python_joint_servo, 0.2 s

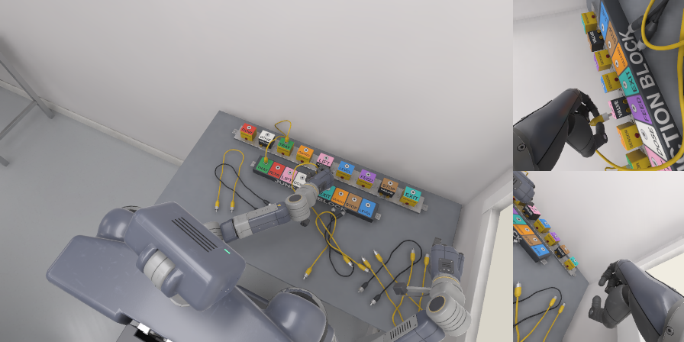R joints 91 43 -41 103 65 -79 -41, 433 -500 242, 38 -17 -91, 91 24 34, 11, tips 17 29 106, 17 65 108, 6 43 74, -10 40 66, -22 39 60. L joints -33 36 -16 63 -43 -50 -13, 627 -87 109, 73 50 -47, -57 82 -2, 3, tips 19 -33 106, 18 -57 108, 7 -45 63, -11 -44 55, -23 -42 50. Torso joints 642. Base. Camera -16 -199 1236, 42 24 -87, 45 -89 -3
right.servo_j([1.593, 0.757, -0.721, 1.803, 1.139, -1.378, -0.709])
right.gripper.move(0.011)
right.move_thumb(0.017, 0.029, 0.106)
right.move_index(0.017, 0.065, 0.108)
right.move_middle(0.006, 0.043, 0.074)
right.move_ring(-0.010, 0.040, 0.066)
right.move_little(-0.022, 0.039, 0.060)
left.servo_j([-0.568, 0.626, -0.284, 1.107, -0.757, -0.873, -0.229])
left.gripper.move(0.003)
left.move_thumb(0.019, -0.033, 0.106)
left.move_index(0.018, -0.057, 0.108)
left.move_middle(0.007, -0.045, 0.063)
left.move_ring(-0.011, -0.044, 0.055)
left.move_little(-0.023, -0.042, 0.050)
torso.move(0.642)
base.move(0.000, 0.000, 0.000)

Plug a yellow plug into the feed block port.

right.move_thumb(0.017, 0.028, 0.106)
right.move_middle(0.006, 0.044, 0.074)
right.move_little(-0.021, 0.039, 0.060)
left.servo_j([-0.567, 0.625, -0.286, 1.096, -0.763, -0.867, -0.221])
left.gripper.move(0.000)
left.move_thumb(0.020, -0.043, 0.102)
left.move_index(0.020, -0.047, 0.102)
left.move_little(-0.022, -0.042, 0.051)
